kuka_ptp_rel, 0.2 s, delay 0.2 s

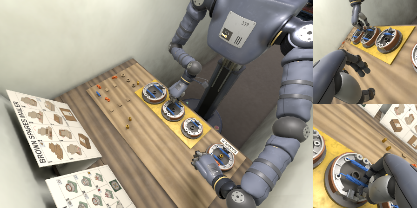R joints 7 19 -56 123 -16 -91 60, 376 -40 74, 4 4 -100, 100 -6 3, 0, tips 15 38 124, 16 58 125, 7 44 65, -10 42 58, -22 41 53. L joints 55 33 -41 46 98 -103 -113, 565 272 144, 1 -24 -97, 44 87 -21, 31, tips 15 -24 124, 24 -70 125, 7 -70 126, -10 -40 66, -22 -39 60. Torso joints 786. Base. Camera 806 240 800, -39 -40 -83, -75 66 3

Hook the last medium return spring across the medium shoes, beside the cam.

R: PTP_REL {A1 -0.21, A2 0.07, A3 -0.06, A4 -0.46, A5 -0.18, A6 0.60, A7 0.22}
R: GRIP(0.4)
L: GRIP(31.2)
